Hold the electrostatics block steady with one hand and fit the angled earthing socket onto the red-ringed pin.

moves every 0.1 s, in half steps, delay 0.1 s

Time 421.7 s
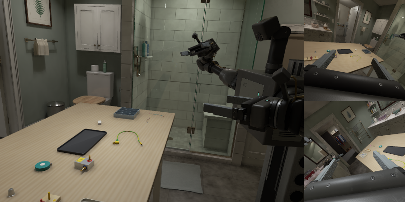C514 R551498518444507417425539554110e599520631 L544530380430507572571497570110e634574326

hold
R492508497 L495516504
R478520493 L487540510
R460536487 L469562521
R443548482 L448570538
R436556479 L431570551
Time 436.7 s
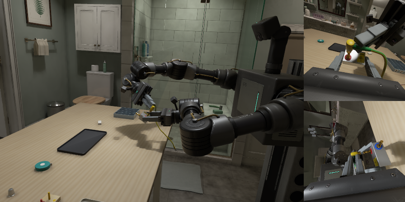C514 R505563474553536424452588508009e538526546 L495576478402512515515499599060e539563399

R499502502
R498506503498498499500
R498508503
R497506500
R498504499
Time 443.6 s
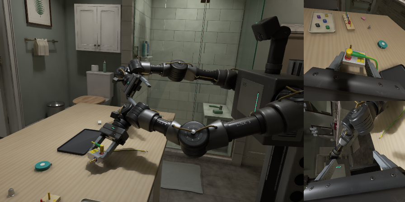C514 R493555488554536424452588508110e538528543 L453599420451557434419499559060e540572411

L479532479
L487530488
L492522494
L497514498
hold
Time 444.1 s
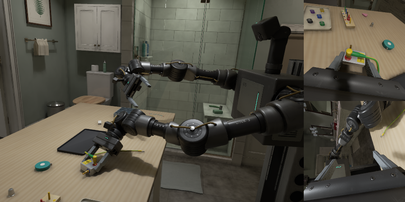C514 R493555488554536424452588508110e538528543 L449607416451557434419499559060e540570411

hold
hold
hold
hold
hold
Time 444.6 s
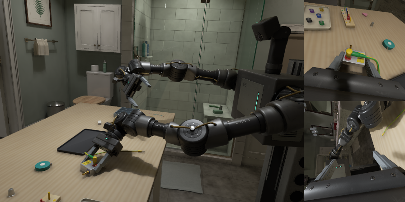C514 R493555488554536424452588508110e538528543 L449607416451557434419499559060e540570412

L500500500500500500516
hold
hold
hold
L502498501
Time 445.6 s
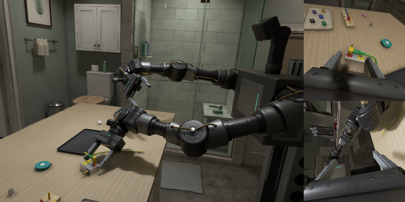C514 R493555488554536424452588508110e538528543 L451604420451557434419499559076e540571412

L558438519
L562434497
L561434479498498499534e517536465
L549448475e513516447
L532470484e504496448
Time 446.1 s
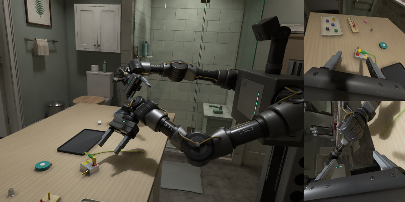C514 R493555488554536424452588508110e538528543 L465589421451557434419499559076e543579407

L513492492e500490470
hold
hold
hold
hold
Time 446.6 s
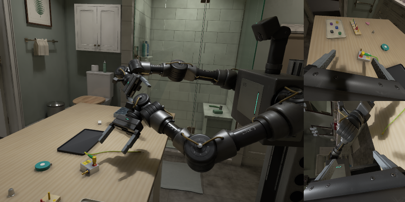C514 R493555488554536424452588508110e538528543 L468587419452557434419500559110e544579400

hold
hold
hold
hold
hold
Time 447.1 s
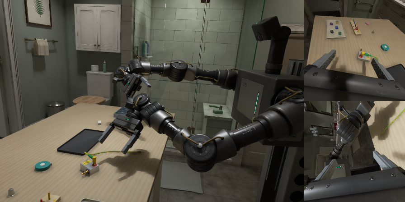C514 R493555488554536424452588508110e538528543 L468587419452557434419500559110e544579401

hold
hold
hold
hold
hold
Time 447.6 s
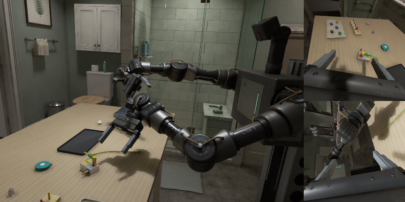C514 R493555488554536424452588508110e538528543 L468587419452557434419500559110e544579401

done
